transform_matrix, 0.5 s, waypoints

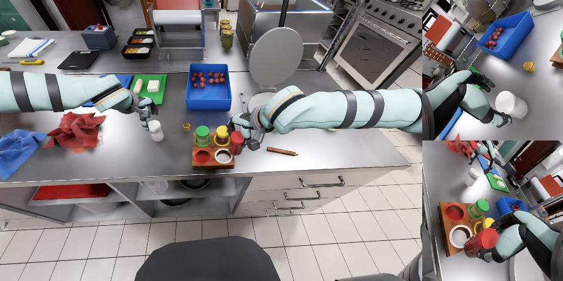R 430 -122 983, 0 0 -100, 88 48 0, 41, tips 13 12 104, 19 65 105, 3 65 106. L 555 157 959, -1 0 -100, -97 26 1, 62, tips 13 -2 104, 18 -77 105, 3 -77 105. Base. Head -6 46. Camera 135 -8 1368, 60 -7 -79, -10 -100 1
right matrix: -0.483 0.876 0.001 0.430 0.876 0.483 -0.001 -0.122 -0.002 0.000 -1.000 0.983; gripper: 0.041; thumb: 0.013 0.012 0.104; index: 0.019 0.065 0.105; middle: 0.003 0.065 0.106
left matrix: -0.256 -0.967 -0.006 0.555 -0.967 0.256 -0.003 0.157 0.004 0.005 -1.000 0.959; gripper: 0.062; thumb: 0.013 -0.002 0.104; index: 0.018 -0.077 0.105; middle: 0.003 -0.077 0.105
base: 0.000 0.000 0.000
head: -0.098 0.798

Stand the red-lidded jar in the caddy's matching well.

right matrix: -0.594 0.805 -0.003 0.430 0.805 0.594 0.002 -0.035 0.003 -0.001 -1.000 0.982; gripper: 0.026; thumb: 0.015 0.040 0.097; index: 0.017 0.047 0.101; middle: 0.003 0.054 0.103
left matrix: -0.256 -0.967 -0.006 0.555 -0.967 0.256 -0.003 0.157 0.005 0.005 -1.000 0.959; gripper: 0.063; thumb: 0.013 -0.001 0.104
